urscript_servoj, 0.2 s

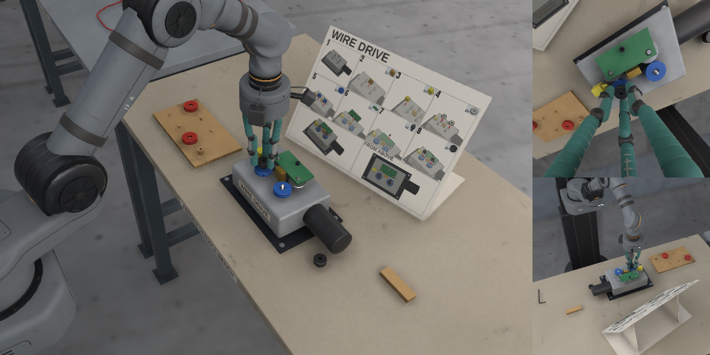R joints -17 7 40 89 -16 60 160, 619 119 114, 0 0 -100, 25 -97 0, 26. Torso joints 801. Base. Camera 161 -584 877, 39 60 -70, 84 -54 2
servoj([-0.3012, 0.1267, 0.6954, 1.5463, -0.2805, 1.0517, 2.7846])
rq_move(203)
set_torso([0.801])
set_base([0.000, 0.000, 0.0000])

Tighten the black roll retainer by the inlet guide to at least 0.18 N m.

servoj([-0.2979, 0.1249, 0.7007, 1.5400, -0.2759, 1.0607, 2.7759])
rq_move(175)
